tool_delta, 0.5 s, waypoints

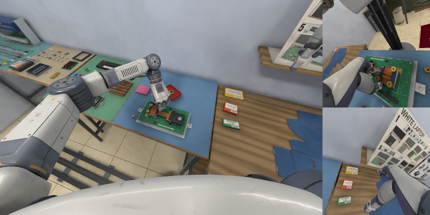R 416 197 325, 0 100 0, 73 0 68, 96, tips 15 -12 123, 21 106 124, 4 106 125, -13 107 122, -28 104 102. L -14 505 372, -1 100 0, -45 -1 89, 11, tips 15 -29 125, 15 -65 126, 7 -43 74, -10 -40 66, -21 -39 60. Base. Head -5 54. Camera 564, 0 81 59, 100 0 0

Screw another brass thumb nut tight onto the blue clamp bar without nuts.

R500500500 L500500499501499372500t500500500i500501500m499500499r500500499l500500500 B500500500
